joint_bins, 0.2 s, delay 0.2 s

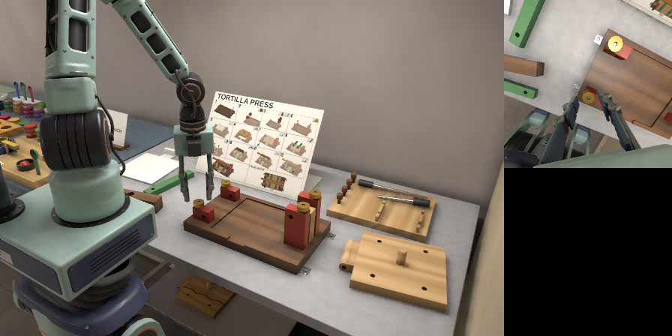R joints -46 25 -57 142 45 31 92, 323 -30 956, 0 0 -100, 64 -77 0, 45. Torso joints 431. Base. Camera -390 -637 1500, 76 47 -45, 52 -85 0

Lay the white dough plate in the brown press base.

132 131 148 116 120 129 99 83 128 128 128 128
